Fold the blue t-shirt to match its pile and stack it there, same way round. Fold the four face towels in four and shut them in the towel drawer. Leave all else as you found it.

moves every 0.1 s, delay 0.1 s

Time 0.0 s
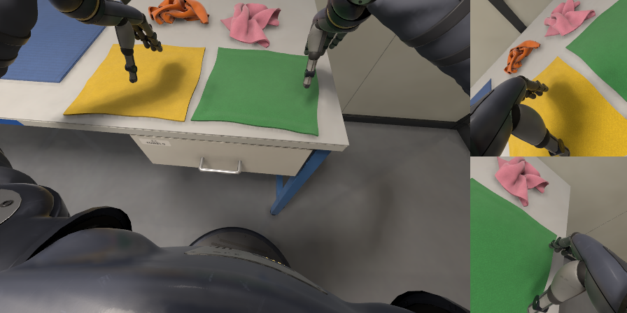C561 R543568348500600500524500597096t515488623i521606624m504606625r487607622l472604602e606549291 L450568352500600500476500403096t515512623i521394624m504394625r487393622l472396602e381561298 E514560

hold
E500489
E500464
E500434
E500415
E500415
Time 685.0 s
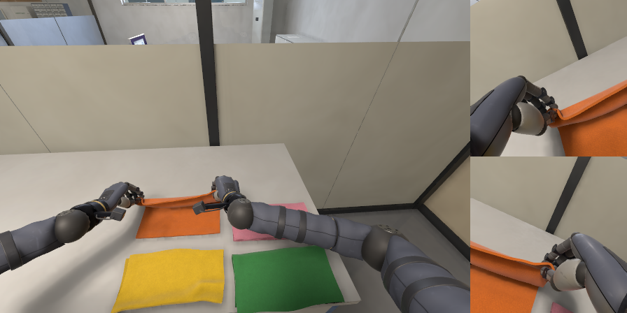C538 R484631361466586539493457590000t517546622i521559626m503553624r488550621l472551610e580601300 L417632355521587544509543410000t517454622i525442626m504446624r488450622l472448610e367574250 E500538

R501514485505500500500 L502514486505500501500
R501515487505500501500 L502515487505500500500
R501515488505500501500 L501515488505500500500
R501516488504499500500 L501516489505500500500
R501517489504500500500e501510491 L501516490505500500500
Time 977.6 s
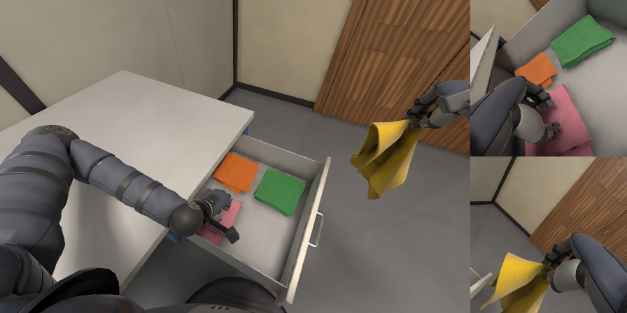C550 R596565329508594533521466592000t516545622i521560626m504560625r487553621l472555609e640547230 L492646314502600504457505410029t515475624i521431625m504431625r487432622l472430609e408573317 E512550

R488481515500502500500 L514463512502497499500m500496500r500496500
R487481516501502500500 L513463516501497497500i500497500l500497500e505479507
R486481518501502499500 L512464519499496495500t500502500r500498500e499478504
R486482519501503499500 L511466521498495492500l500499500e494480500
R485483519501503500500 L510467523498494490500t500502500i500499500m500499500e491482498
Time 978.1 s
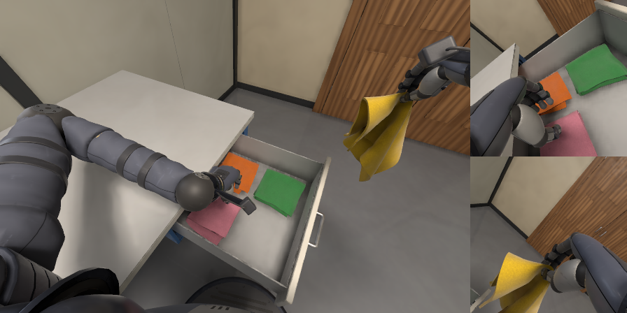C550 R589555338509594533524466591000t516545622i521560626m504560625r487553621l472555609e637542245 L500625322508600506463508407037t515479624i521427625m504427625r487427622l472425609e411564320 E512550

R485484520502503500500e488486527 L510468524498493488500e490487497
R485484520502503499500 L511469523497493486500i500499500r500499500l500499500e489489495
R485486520502503499500 L510471522497493486500
R485488519502503499500 L509472521497493487500
R486488519502503499500 L508473521498492487500
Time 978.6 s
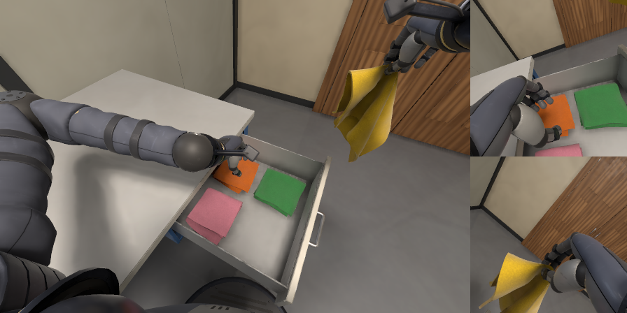C550 R581546349512593535529463588000t516545622i521560626m504560625r487553621l472555609e630535260 L506608335531595503478510403040t515480624i521426625m504426625r487425622l473423609e406556319 E512550

R486489518501503500500 L507474520498492486500
R486489518501503500500e484488520 L506475520498492486500
R487490518502503499500e485488517 L504476519498492487500
R488492516502503499500 L503477519499492487500
R488492515 L503479518499492487500
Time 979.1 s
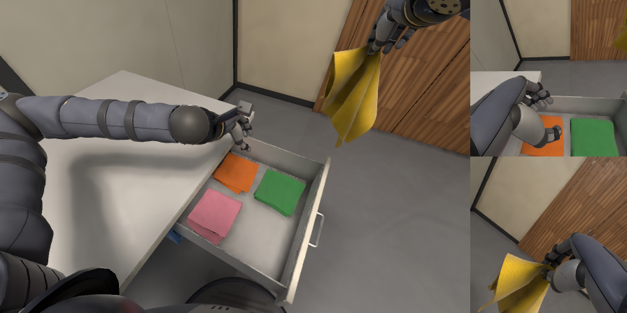C550 R574541359515592536534461585000t516545622i521560626m504560625r487553621l472555609e621529272 L511594346553585506496509401040t515480624i521426625m504426625r487425622l473423609e403555317 E512550

R489491515502502500500 L502480518499492487500
R489492515502503499500 L501481517499492486500
R489494514 L500483516500491486500
R490494513501502500500 L498484515500491487500e498503498
R491495512501502500500 L498486514500491487500e497503498
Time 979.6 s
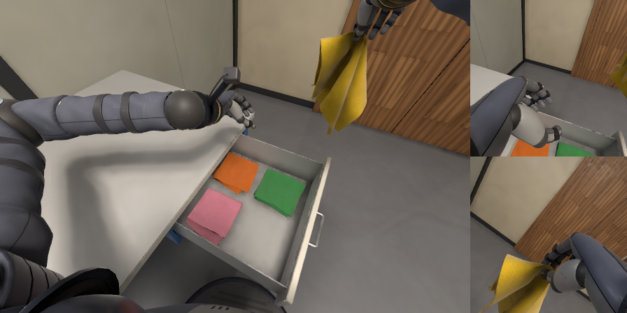C550 R568537367517591537537459583000t516545622i521560626m504560625r487553621l472555609e613526280 L512583356571569515514507401040t515480624i521426625m504426625r487425622l473423609e401557315 E512550

R492496512501502499500 L498487514500491487500
R492497511502502499500 L497489513501491487500
R492498510 L497490512501492488500
R494498508501501500500 L497492509501493489500
R495499506501501500500 L498494507501493491500
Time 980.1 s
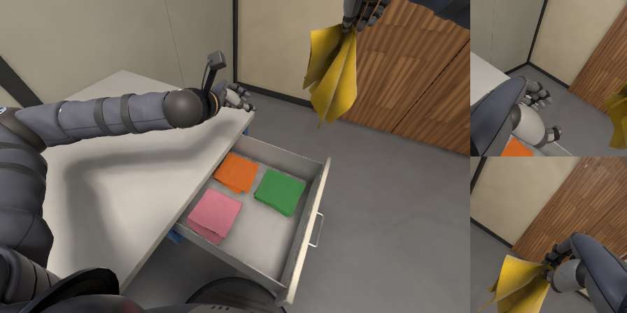C550 R563535374519590539539457581000t516545622i521560626m504560625r487553621l472555609e606525285 L511576364582550527530502405040t515481624i521426625m504426625r487425622l473423609e401561314 E512550

R497499505 L498496505501495493500
R498500503500501500500 L499498504501497495500
R499500501
L500499500500499499500
R500499500
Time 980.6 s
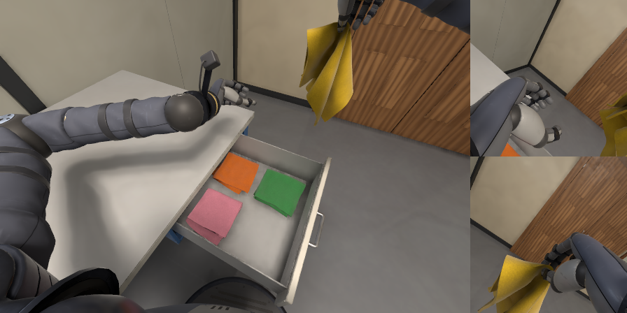C550 R562535375520590539541457580000t516545622i521560626m504560625r487553621l472555609e603524287 L510574366584542534537500407040t515481624i521426625m504426625r487425622l473423609e401565314 E512550

hold
hold
hold
hold
hold
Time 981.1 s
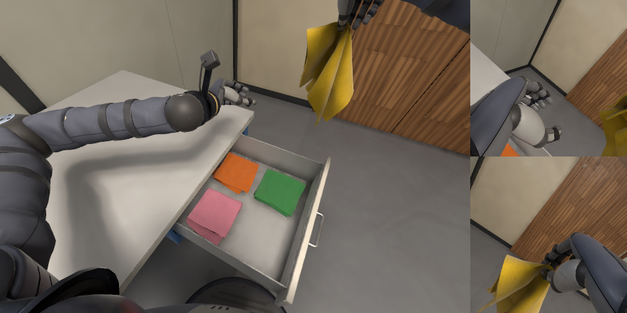C550 R562535376520590539541457580000t516545622i521560626m504560625r487553621l472555609e603524287 L510574366584542534537500407040t515481624i521426625m504426625r487425622l473423609e401565314 E512550

hold
hold
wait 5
B500500504
B500500514
B500500527
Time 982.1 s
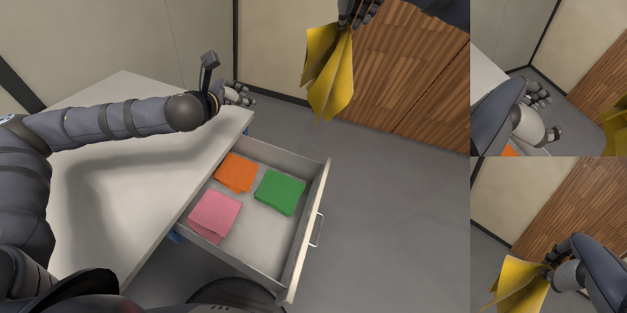C550 R562535376520590539541456580000t516545622i521560626m504560625r487553621l472555609e603524287 L510574366584542534537500407040t515481624i521426625m504426625r487425622l473423609e401565314 E512550

R497500500 L498500500 B500500538
L497500500 B500500548
B500500557
R499499500 B500500564
L499500499 B500500570
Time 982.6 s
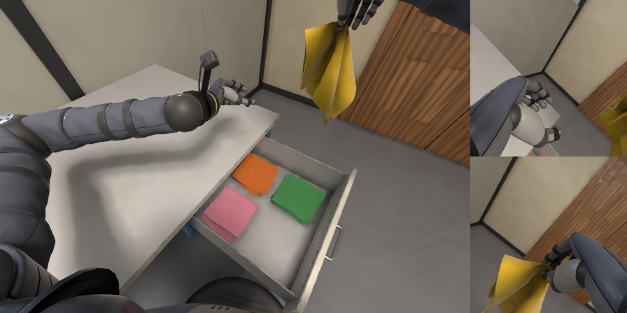C550 R561535376520590539541457580000t516545622i521560626m504560625r487553621l472555609e603524287 L510574366584542534537500407040t515481624i521426625m504426625r487425622l473423609e400565314 E512550

B500500574
B500500577
B500500577
B500500575
B500500572
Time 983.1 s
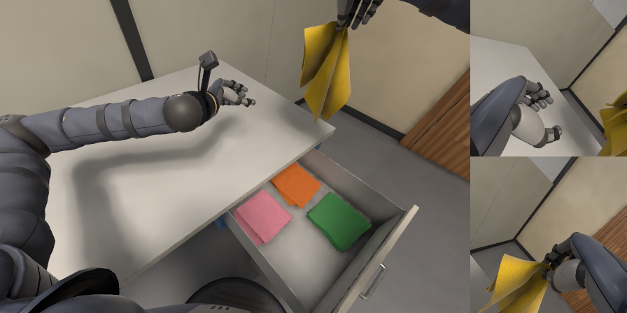C550 R561535376520590539541457580000t516545622i521560626m504560625r487553621l472555609e603524287 L510574366584542534537500407040t515480624i521426625m504426625r487425622l473423609e400565314 E512550

B500500567
B500500560
B500500552
B500500542
B500500532
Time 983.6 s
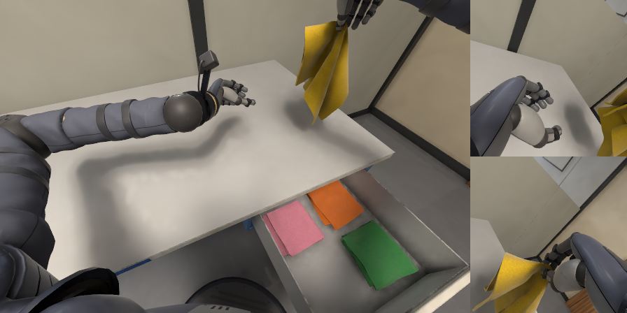C550 R561535376520590539541456580000t517545622i521560626m504560625r487553621l472555609e603524287 L510574366584542534537500407040t515481624i521426625m504426625r487425622l473423609e400565314 E512550

R502500499 L502500500 B500500520
B500500509
R502500499 L502500500
hold
hold
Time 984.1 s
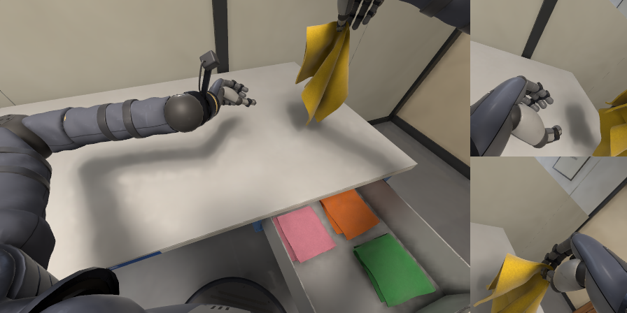C550 R562535376520590539541456580000t517545622i521560626m504560625r487553621l472555609e603524287 L510574366584542534537500407040t515481624i521426625m504426625r487425622l473423609e401565314 E512550

hold
hold
E499500
E486486
E460461
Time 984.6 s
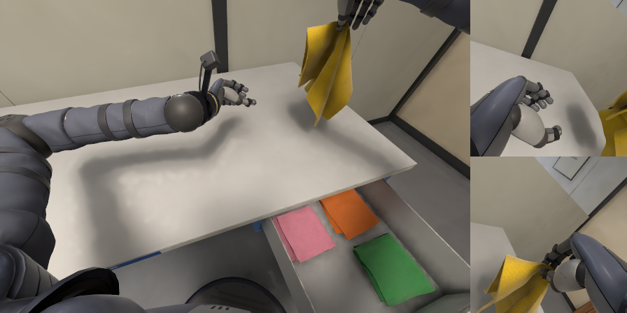C550 R562535376520590539541456580000t517545622i521560626m504560625r487553621l472555609e603524287 L510574366584542534537500407040t515481624i521426625m504426625r487425622l473423609e401565314 E512550

E435435
E425425
E438438
hold
hold
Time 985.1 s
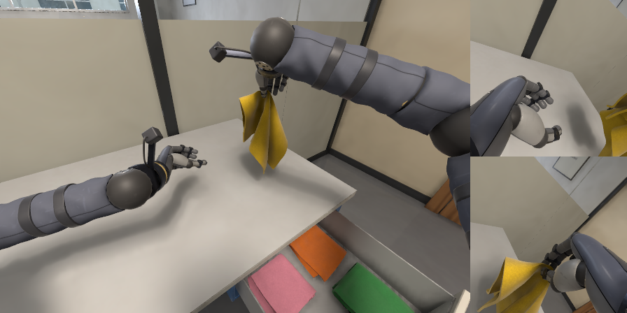C534 R517541384507590543516456589000t517545622i521560626m504560625r487553621l472555609e582531312 L470580360571542557563500422040t515481624i521426625m504426625r487425622l473423609e381571278 E495533

hold
hold
hold
hold
hold
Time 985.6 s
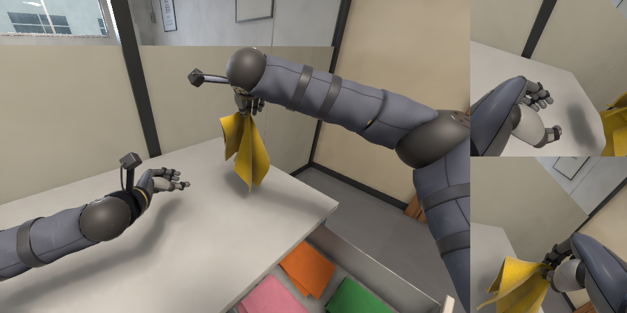C530 R508542384505590543510456589000t517545622i521560626m504560625r487553621l472555609e577532316 L463581357567542561567500426040t515481624i521426625m504426625r487425622l473423609e378572271 E492530

hold
hold
hold
hold
hold
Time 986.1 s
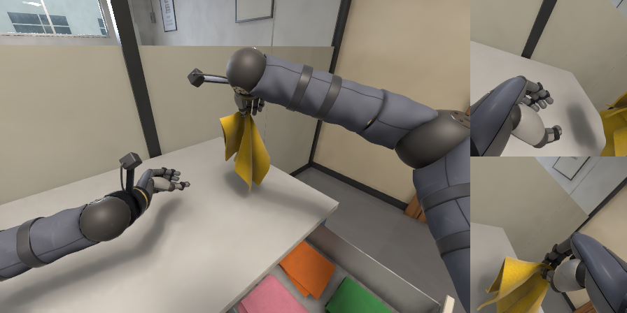C530 R508542384505590543510456589000t517545622i521560626m504560625r487553621l472555609e577532316 L463581357567542561567500426040t515481624i521426625m504426625r487425622l473423609e378572271 E492530

hold
hold
hold
hold
hold
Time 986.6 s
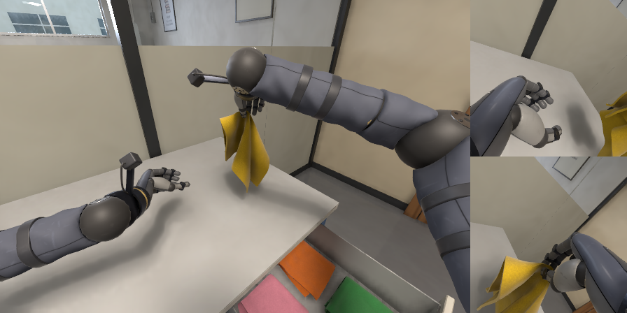C530 R508542384505590543510456589000t517545622i521560626m504560625r487553621l472555609e577532316 L463581357567542561567500426040t515481624i521426625m504426625r487425622l473423609e378572271 E492530

hold
hold
hold
hold
hold
